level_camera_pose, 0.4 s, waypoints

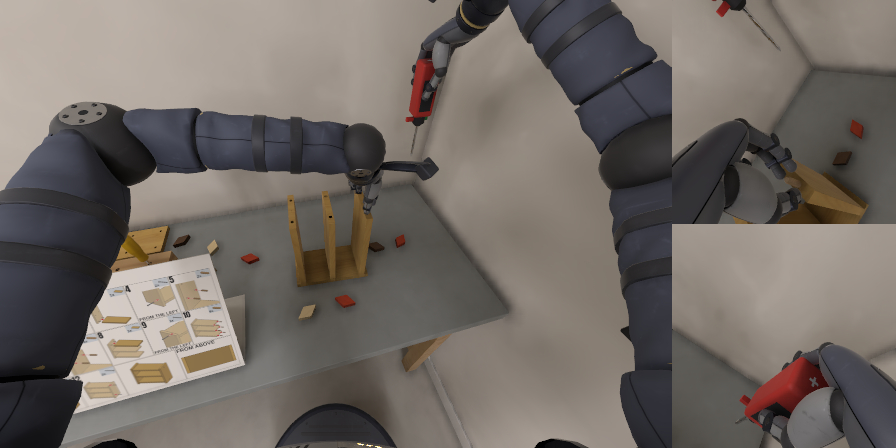R 198 187 572, 0 100 0, -25 0 97, 34, tips 25 29 122, 23 79 125, 4 78 125, -12 65 120, -27 73 109. L 75 378 413, -1 100 0, -26 0 -97, 16, tips 15 -31 124, 24 -62 125, 6 -62 125, -10 -41 66, -21 -39 59. Base. Head 0 47. Camera 670, 0 73 68, 100 0 0
R549547393500600500475500597034t500500500i500500500m500500500r500500500l500500500 L519594353499600500474500403016t500500500i500500500m500500500r500500500l500500500 B500500500 E500500

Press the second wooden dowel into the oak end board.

R549546393500600500475500597019t501546472i498464489m501488497 L519591356498600495475494403016t500501500
